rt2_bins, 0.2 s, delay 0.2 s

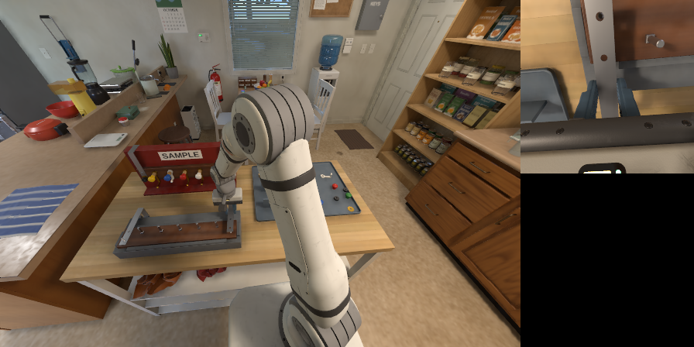R 456 214 108, 2 0 -100, 3 100 0, 24. Base. Camera 6 140 731, 73 -9 -68, -12 -99 0

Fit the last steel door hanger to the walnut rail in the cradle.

0 128 128 119 128 128 128 255 128 128 128
